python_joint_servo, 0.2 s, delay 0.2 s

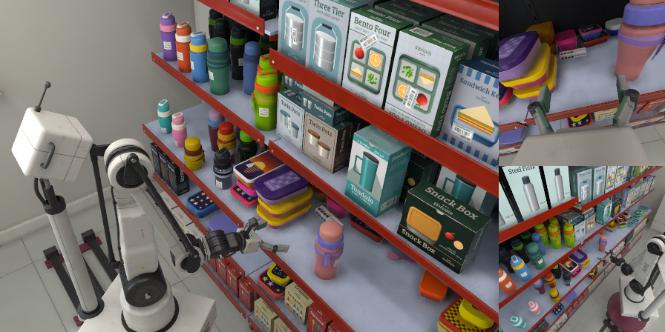R joints 48 4 163 22 22 -23, 375 -337 107, 72 -60 -35, -64 -77 0, 119. Torso joints 90. Base. Camera -763 -644 1357, 74 26 -62, 33 -94 -1
arm.servo_j([0.846, 0.065, 2.843, 0.380, 0.388, -0.409])
arm.gripper.move(0.119)
torso.move(0.090)
base.move(0.000, 0.000, 0.000)

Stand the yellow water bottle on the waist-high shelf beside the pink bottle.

arm.servo_j([0.494, 0.012, 2.818, -0.524, 0.414, 0.565])
